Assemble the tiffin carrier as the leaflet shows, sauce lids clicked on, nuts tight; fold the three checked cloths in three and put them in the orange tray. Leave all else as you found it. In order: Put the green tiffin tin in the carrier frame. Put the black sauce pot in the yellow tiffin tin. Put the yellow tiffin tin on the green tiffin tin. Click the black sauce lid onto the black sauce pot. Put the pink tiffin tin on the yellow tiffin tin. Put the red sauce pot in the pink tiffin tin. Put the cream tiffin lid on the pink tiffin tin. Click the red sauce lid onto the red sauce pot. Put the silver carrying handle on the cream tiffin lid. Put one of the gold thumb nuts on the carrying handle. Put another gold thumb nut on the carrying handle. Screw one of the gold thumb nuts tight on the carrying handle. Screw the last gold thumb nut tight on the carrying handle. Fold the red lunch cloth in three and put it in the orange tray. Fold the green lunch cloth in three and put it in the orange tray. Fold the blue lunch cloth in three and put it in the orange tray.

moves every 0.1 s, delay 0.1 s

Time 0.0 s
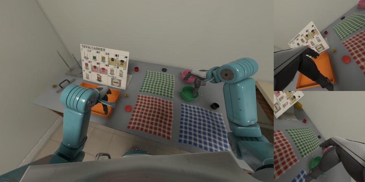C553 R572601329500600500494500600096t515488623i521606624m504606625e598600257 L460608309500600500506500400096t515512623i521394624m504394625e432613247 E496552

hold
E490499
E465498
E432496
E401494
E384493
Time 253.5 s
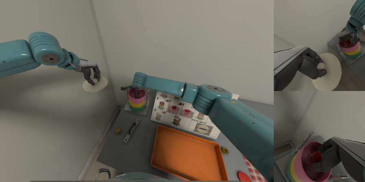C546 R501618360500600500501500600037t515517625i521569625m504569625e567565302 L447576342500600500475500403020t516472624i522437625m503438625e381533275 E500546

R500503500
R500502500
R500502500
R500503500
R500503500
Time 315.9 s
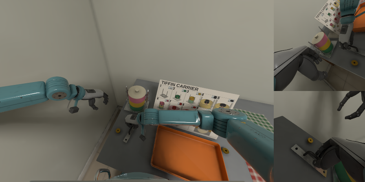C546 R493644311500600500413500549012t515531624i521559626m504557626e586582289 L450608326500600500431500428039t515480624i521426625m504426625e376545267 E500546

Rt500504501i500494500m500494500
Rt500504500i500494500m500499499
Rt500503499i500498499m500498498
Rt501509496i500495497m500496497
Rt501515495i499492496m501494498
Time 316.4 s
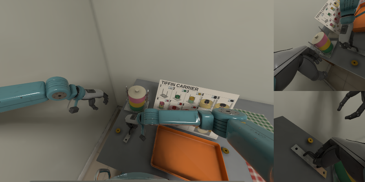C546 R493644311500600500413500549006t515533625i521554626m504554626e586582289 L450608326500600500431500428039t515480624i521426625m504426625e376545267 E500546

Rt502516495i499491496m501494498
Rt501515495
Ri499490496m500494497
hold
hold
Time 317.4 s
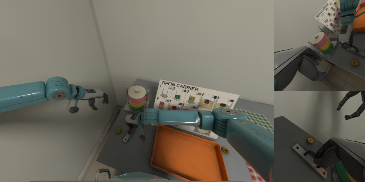C546 R493644311500600500413500549003t515535624i520554625m504553625e586582289 L450608326500600500431500428046t515487625i520416627m504437619e376545267 E500546

Lm501508471
Lm501502490
Lm500500496
hold
hold
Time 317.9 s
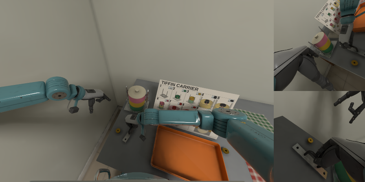C546 R493644311500600500413500549003t515535624i520554625m504553625e586582289 L450608326500600500431500428070t515512623i515396624m506457577e376545267 E500546

hold
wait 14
R500494500
R500486500
R500476501
R501470501
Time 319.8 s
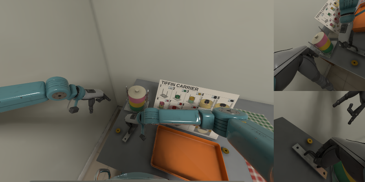C546 R493642311499600500413499549003t515535624i520554625m504553625e586581289 L450608326500600500431500428071t515512623i515396624m506456575e376545267 E500546

R501472502500505499500
R502476503500510499500t500514495i500491496e500492504
R502477504500513500500e499494503
R503476505500514500500e498495503
R503476505500515500500e496496504
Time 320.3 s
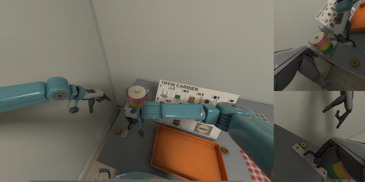C546 R494628312500600500419500559003t515535624i521553625m504553625e587577292 L450608326500600500431500428071t515512623i515396624m506456575e376545267 E500546

R503474506500516500500
R503474505500516500500
R503474505500516500500
R503475505500516500500
R503475506500515499500
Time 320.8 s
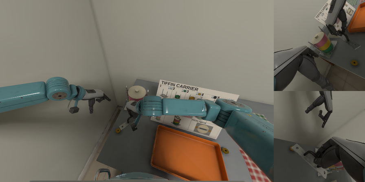C546 R496614315500600500442500582003t515535624i521553625m504553625e583574295 L450608326500600500431500428071t515512623i515396624m506456575e376546267 E500546

R502477507500515499500
R502478509500516500500
R502479512500516500500
R502479515500516500500e487488509
R502480518500515500500
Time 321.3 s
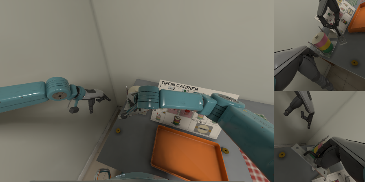C546 R497603319500600500465500594003t515535624i521553625m504553625e578571298 L450608326500600500431500428071t515512623i515396624m506456575e376546267 E500546

R502480521500515499500
R502482522500516499500
R501484522500516500500e487483508
R501485522501516500500e489477509
R501486521501515500500e490475508
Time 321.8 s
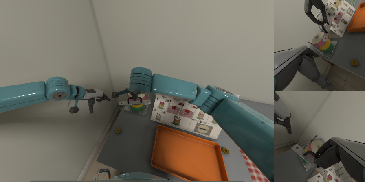C546 R498593330500600499493501600003t515535624i521553625m504553625e571564302 L450608326500600500431500428071t515512623i515396624m506456575e376545267 E500546

R501488520501515500500e489476507
R502490522500515500500e490476506
R503492530500511500500e494471505
R504493538500506500500e496472504
R505497539501503500500e495484502
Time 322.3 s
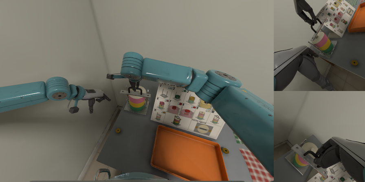C546 R499587343500600499519500598003t515535624i521553625m504553625e566550305 L450608326500600500431500428071t515512623i515396624m506456575e376545267 E500546

R504501535501502500500e493494501
R503502526
R502501518500501500500
R501501509
R500500503
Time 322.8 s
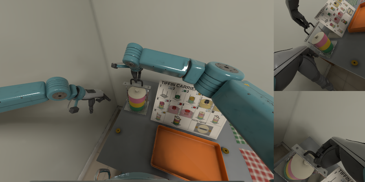C546 R501587359501600499524500597003t515535624i521553625m504553625e562546306 L450608326500600500431500428071t515512623i515396624m506456575e376545267 E500546

R500500500
hold
hold
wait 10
Rt502514495i500492497
hold
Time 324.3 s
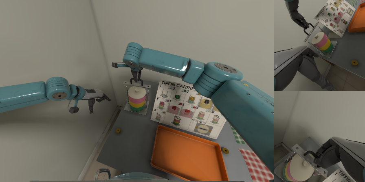C546 R501587359501600500523500597003t515535624i521553625m504553625e562546306 L450608326500600500431500428071t515512623i515396624m506456575e376545267 E500546

hold
hold
hold
hold
hold
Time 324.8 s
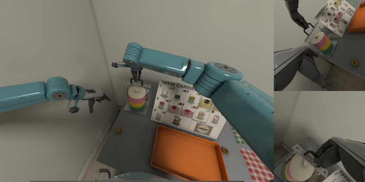C546 R501587359501600500523500597000t516539622i522552624m504551624e562546306 L450608326500600500431500428071t515512623i515396624m506456575e376545267 E500546

Rt501508498i499493497
Rt501507498
Rm500498499
Rt500493503i499504502m500502502
Rt500499501i499500500m500502501
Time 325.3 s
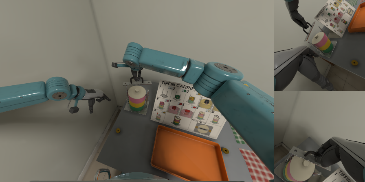C546 R501587359501600500523500597000t515542622i522551624m504549623e562546306 L450608326500600500431500428071t515512623i515396624m506456575e376545267 E500546

Rt501506498i499496498m500499499
Rt501513495i499492496m500497498
hold
Rm500497499
Ri500493497
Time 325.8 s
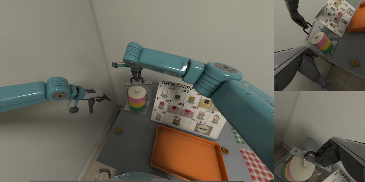C546 R501587359501600500523500597000t515542622i520551624m504549624e562546306 L450608326500600500431500428071t515512623i515396624m506456575e376545267 E500546

hold
hold
hold
hold
hold
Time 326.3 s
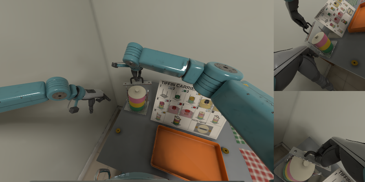C546 R501587359501600500523500597000t515542622i521551624m504549624e562546306 L450608326500600500431500428071t515512623i515396624m506456575e376545267 E500546

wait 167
R500500500500502501500
R501501500500504502500
R501502499501506503500
R501502499501508503500
R501502499501509503500
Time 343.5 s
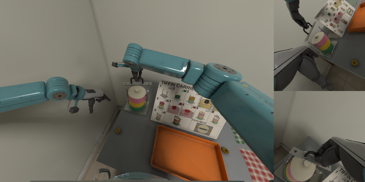C546 R501588359497600501530500595000t515542622i521551624m504549624e562547306 L450608326500600500431500428071t515512623i515396624m506456575e376545267 E500546

R501502499500509503500
R501503498500508504500
R501503499501508504500
R501505499501507503500
R500507499500504502500
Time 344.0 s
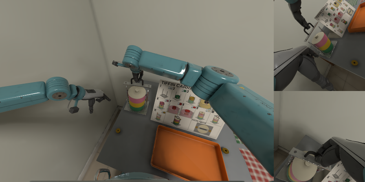C546 R501589359491600502544502590000t515542622i521551624m504549624e562549306 L450608326500600500431500428071t515512623i515396624m506456575e376545267 E500546

R500507499500502501500
R500506500
hold
hold
hold
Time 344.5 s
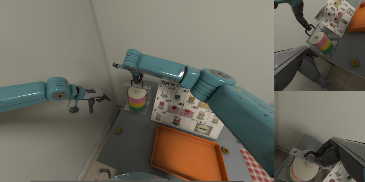C546 R501592359490599503547502588000t515542622i521551624m504549624e561551305 L450608326500600500431500428071t515512623i515396624m506456575e376545267 E500546

hold
hold
R500500500
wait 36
R500500500
R500501500
R500502500500501500500
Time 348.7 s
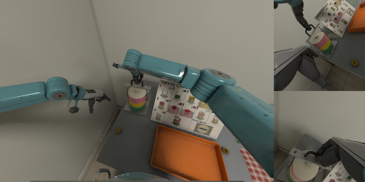C546 R501592359490599503547502588000t515542622i521551624m504549624e561551305 L450608326500600500431500428071t515512623i515396624m506456575e376545267 E500546

R500502500
R500502500500501501500
R500502500
R500502500500501501500
R500502500
